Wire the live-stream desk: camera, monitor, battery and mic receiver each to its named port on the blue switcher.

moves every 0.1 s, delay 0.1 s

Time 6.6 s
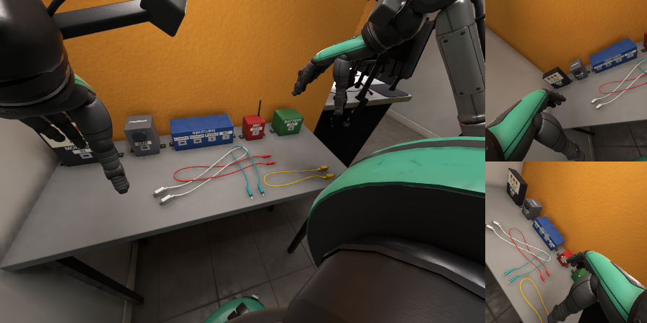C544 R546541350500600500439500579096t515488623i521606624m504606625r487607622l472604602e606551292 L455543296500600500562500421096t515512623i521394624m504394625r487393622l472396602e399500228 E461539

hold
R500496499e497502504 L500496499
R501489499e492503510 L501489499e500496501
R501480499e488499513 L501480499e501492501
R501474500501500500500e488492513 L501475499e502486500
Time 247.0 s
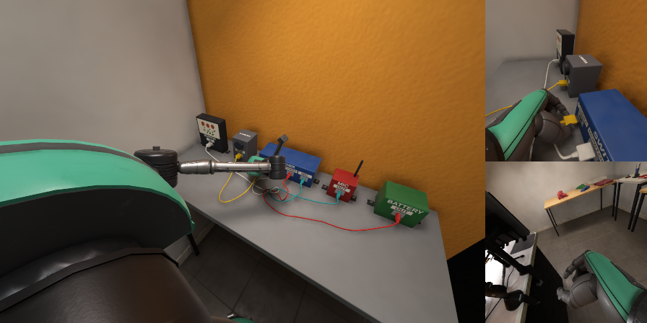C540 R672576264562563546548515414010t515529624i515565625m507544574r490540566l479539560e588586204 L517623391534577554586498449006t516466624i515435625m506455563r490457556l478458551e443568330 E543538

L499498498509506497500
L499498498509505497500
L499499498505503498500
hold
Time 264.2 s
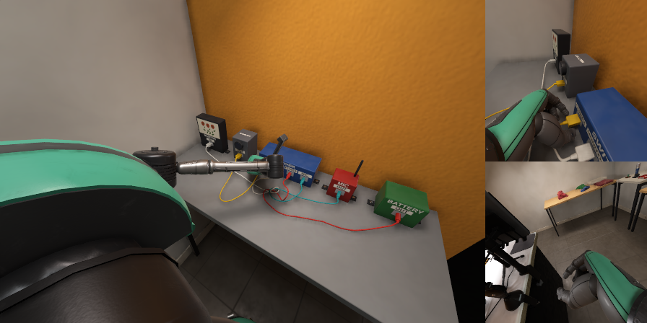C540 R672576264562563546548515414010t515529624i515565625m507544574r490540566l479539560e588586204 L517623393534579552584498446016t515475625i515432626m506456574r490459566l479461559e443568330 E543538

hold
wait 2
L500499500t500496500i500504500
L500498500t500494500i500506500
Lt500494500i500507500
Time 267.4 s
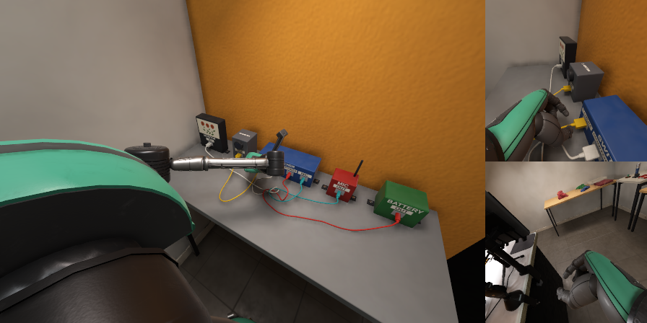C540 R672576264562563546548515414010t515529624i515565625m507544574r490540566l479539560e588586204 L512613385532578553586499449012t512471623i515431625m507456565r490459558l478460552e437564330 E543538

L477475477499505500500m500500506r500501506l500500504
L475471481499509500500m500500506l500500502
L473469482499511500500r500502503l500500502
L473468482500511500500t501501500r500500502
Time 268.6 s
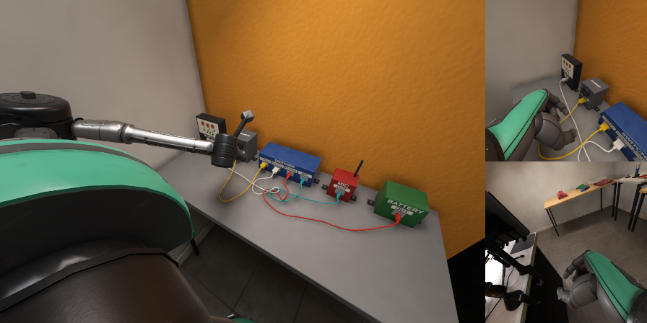C540 R672576264562563546548515414010t515529624i515565625m507544574r490540566l479539560e588586204 L492590369545579542570498429018t515476624i515430626m507457574r490460566l479460559e408531320 E543538

Ll500501500
L500499501
hold
hold
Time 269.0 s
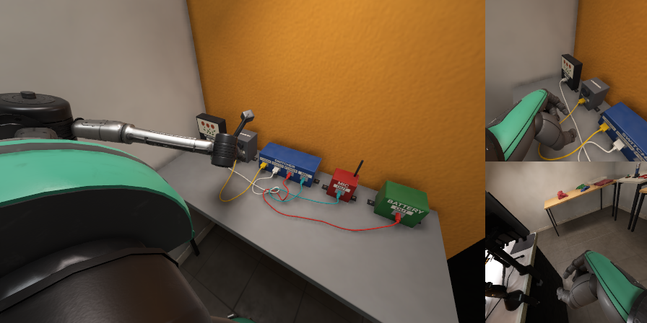C540 R672576264562563546548515414010t515529624i515565625m507544574r490540566l479539560e588586204 L492590369545579543570498429018t515476624i515430626m507457574r490460566l479461559e408531320 E543538

hold
hold
hold
hold
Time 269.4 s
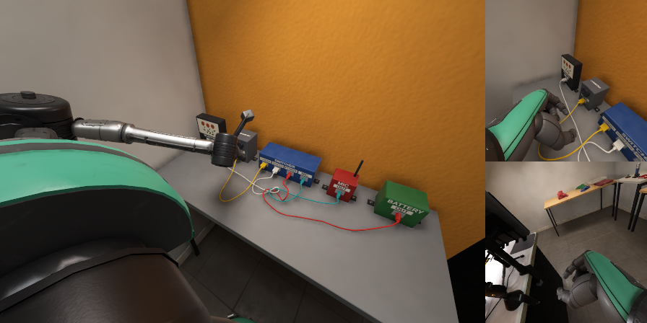C540 R672576264562563546548515414010t515529624i515565625m507544574r490540566l479539560e588586204 L492590369545579543570498429018t515476624i515430626m507457574r490460566l479461559e408531320 E543538

hold
hold
hold
hold
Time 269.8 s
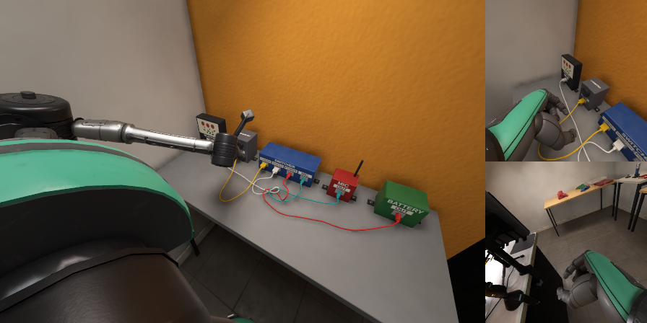C540 R672576264562563546548515414010t515529624i515565625m507544574r490540566l479539560e588586204 L492590369545579542570498429018t515476624i515430626m507457574r490460566l479461559e408531320 E543538

done
